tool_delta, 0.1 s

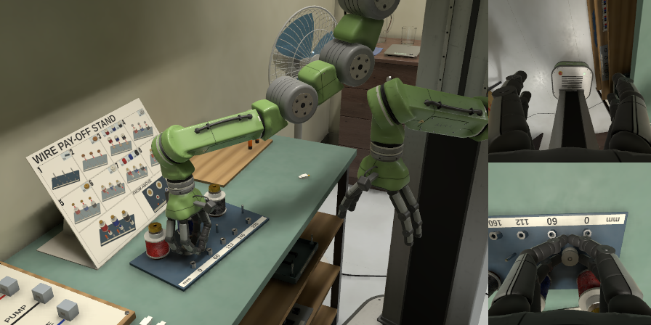R -139 709 983, 10 99 -7, -59 0 -81, 0, tips 18 -9 146, 18 4 146, -18 21 147, -18 -20 147. L 256 577 871, 0 100 0, -74 0 67, 126, tips 18 74 147, 18 -74 147, -18 -74 147, -18 74 147. Base. Camera 748, -1 45 89, 100 3 0

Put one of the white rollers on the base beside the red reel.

R499500505500510500500t500503499i500496498m500494498r500506499 L500500500500500500500
